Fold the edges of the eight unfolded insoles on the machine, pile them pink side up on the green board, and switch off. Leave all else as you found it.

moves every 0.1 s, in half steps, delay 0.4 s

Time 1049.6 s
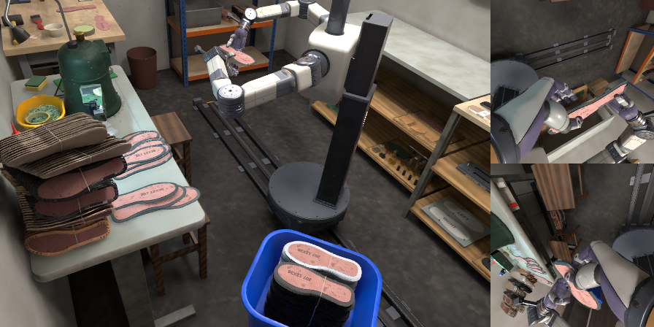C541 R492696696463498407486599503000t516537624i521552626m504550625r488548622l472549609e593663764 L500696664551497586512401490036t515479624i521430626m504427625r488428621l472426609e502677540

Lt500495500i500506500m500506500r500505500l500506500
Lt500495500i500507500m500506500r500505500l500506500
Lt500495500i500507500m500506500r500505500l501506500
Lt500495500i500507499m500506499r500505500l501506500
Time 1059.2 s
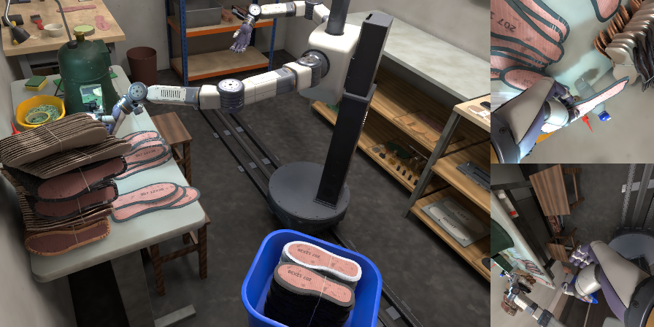C541 R499696712463498407486599503047t515516624i521578626m504577625r488578622l472580609e603665767 L378699518408496462499401513000t515463624i521449626m504449623r487452622l472451609e501671539

L505498535500488500500
L505498535
L508498526
L513498517500498500500
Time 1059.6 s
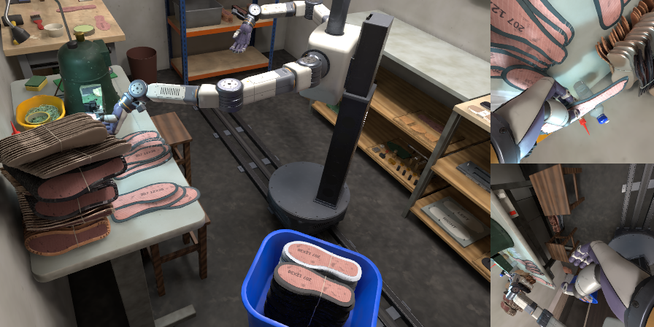C541 R499696712463498407486599504047t515516624i521578626m504577625r488578622l472580609e603665767 L380700518411496454498401513000t516463624i521449626m504449624r488452622l472451609e500671541

L517498512502496501500t495486495
L513498511500500500500
L508498507500506500500
L501500503500516500500
